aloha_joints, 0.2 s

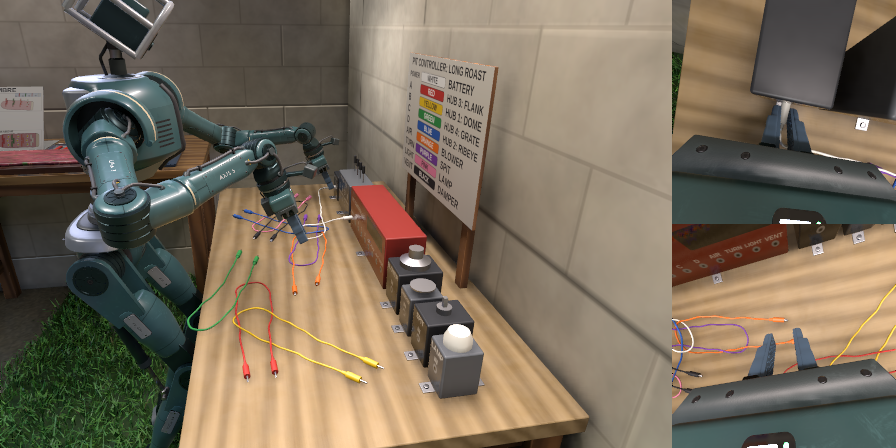R joints 43 70 -42 123 62 -83 45, 447 -317 142, 41 1 -91, 1 -100 0, 26. L joints 47 37 -42 81 43 -78 26, 606 292 50, 42 0 -91, 0 -100 0, 10. Torso joints 404. Base. Camera 369 -1261 579, 15 90 -40, 99 -16 1
[0.815, 0.654, -0.725, 1.420, 0.759, -1.367, 0.456, 0.09, 0.754, 1.227, -0.736, 2.150, 1.091, -1.442, 0.783, 0.23, 0.404, 0.000, 0.000, 0.000]

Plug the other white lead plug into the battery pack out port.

[0.826, 0.648, -0.727, 1.408, 0.763, -1.381, 0.451, 0.24, 0.706, 1.249, -0.748, 2.164, 1.059, -1.398, 0.812, 0.23, 0.404, 0.000, 0.000, 0.000]
